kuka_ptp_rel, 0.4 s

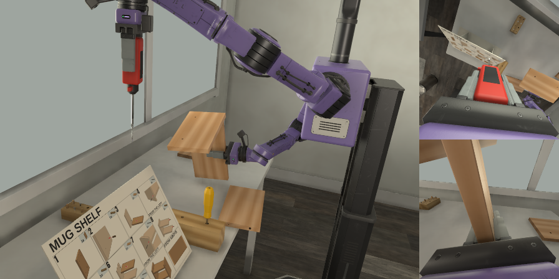R joints 14 17 109 100 -88 81 51, 479 12 927, 99 3 -11, 6 -96 26, 22. L joints 125 46 80 31 15 164 -76, 531 551 1333, 0 1 -100, 26 -96 0, 46. Torso joints 845. Base. Camera 104 1284 1458, 27 -90 -34, -95 -31 7

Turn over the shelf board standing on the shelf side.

R: PTP_REL {A1 0.66, A2 -3.34, A3 -2.23, A4 -9.01, A5 -9.63, A6 4.40, A7 16.57}
R: GRIP(0.2)
L: PTP_REL {A1 0.07, A2 -0.07, A3 -0.11, A4 -0.13, A5 0.01, A6 0.05, A7 -0.12}
L: GRIP(36.0)
